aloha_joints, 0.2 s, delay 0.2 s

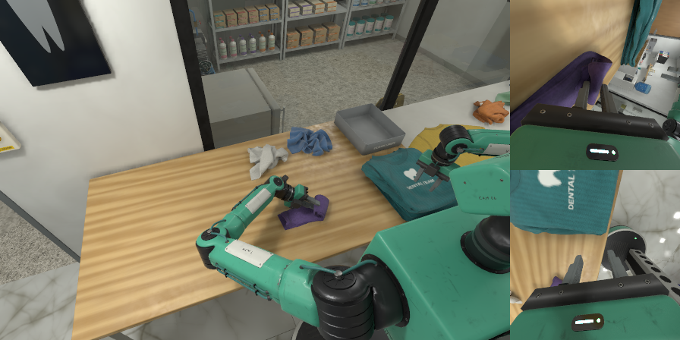R joints 99 76 -101 138 -90 87 -49, 380 -320 221, -1 0 -100, -94 -35 1, 48. L joints 57 34 -83 85 127 -59 1, 522 25 47, -35 -79 -50, -19 -46 87, 22. Torso joints 676. Base. Camera -24 441 990, 64 -19 -74, -30 -95 -2
[0.991, 0.601, -1.444, 1.476, 2.219, -1.029, 0.022, 0.20, 1.736, 1.332, -1.769, 2.407, -1.568, 1.516, -0.855, 0.44, 0.676, 0.000, 0.000, 0.000]

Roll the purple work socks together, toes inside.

[0.999, 0.615, -1.435, 1.482, 2.224, -1.045, 0.026, 0.20, 1.736, 1.332, -1.769, 2.407, -1.568, 1.516, -0.855, 0.44, 0.676, 0.000, 0.000, 0.000]
